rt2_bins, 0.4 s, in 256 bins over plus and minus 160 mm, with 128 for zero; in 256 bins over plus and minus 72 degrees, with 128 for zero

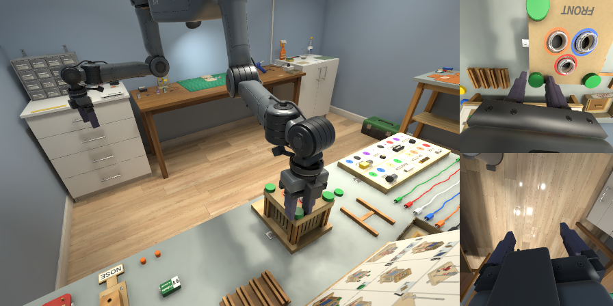R 393 -314 173, 0 0 -100, 0 -100 0, 94. L 278 642 140, 1 0 -100, -87 50 0, 39. Base. Camera 663 776 565, -62 -57 -54, -65 76 -5

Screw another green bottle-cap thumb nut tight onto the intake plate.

0 128 128 128 128 128 128 0 129 128 128 128 128 218 148 128 128 128
